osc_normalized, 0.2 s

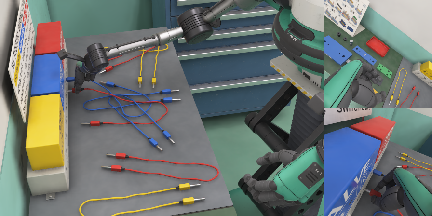R 585 -487 48, 35 -8 -93, -22 -97 0, 2, tips 15 35 124, 16 60 126, 7 45 63, -10 43 56, -22 41 52. L 422 304 318, 14 -81 -57, -81 -42 40, 25, tips 15 -26 124, 21 -67 126, 4 -67 125, -12 -68 122, -27 -69 109. Base. Camera 804 769 939, -30 -72 -62, -91 41 -3

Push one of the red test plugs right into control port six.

[0.031, -0.003, 0.001, 0.000, 0.000, 0.000, 1.00, 0.000, 0.000, 0.000, 0.000, 0.000, 0.000, 0.000, 0.000, 0.000, 0.000, 0.000, 0.000, 0.000, 0.000, 0.000, 0.000, 0.000, 0.000, 0.000, 0.000, 0.000, 0.47, 0.000, 0.000, 0.000, 0.000, 0.000, 0.000, 0.000, 0.000, 0.000, 0.000, 0.000, 0.000, 0.000, 0.000, 0.000, 0.000, 0.000, 0.000]
